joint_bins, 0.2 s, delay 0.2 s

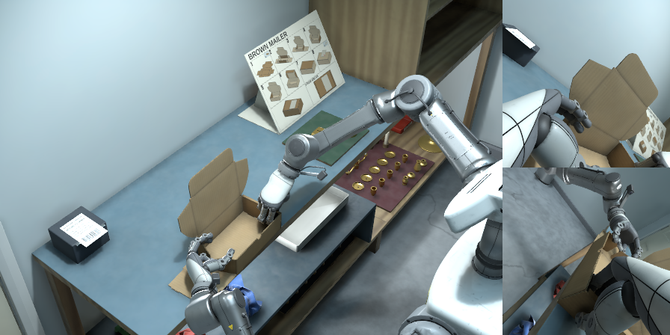R joints 97 53 -121 84 -20 30 82, 684 -126 31, 27 -3 -96, -6 100 -5, 5, tips 17 42 132, 26 64 135, 7 63 134, -11 47 60. L joints 23 18 -9 105 63 -44 51, 698 78 72, 8 -99 -14, -100 -7 -6, 56, tips 13 -16 134, 25 -88 135, 8 -88 135, -10 -43 70. Torso joints 620. Base. Camera -102 887 1289, 49 -59 -64, -78 -63 -2

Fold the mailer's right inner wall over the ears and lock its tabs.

127 127 128 128 128 127 127 0 128 127 128 128 129 128 128 129 128 128 128 128 128 128 128 128 128 128 128 139 128 128 128 128 128 128 128 128 128 128 128 128 128 128 128 128
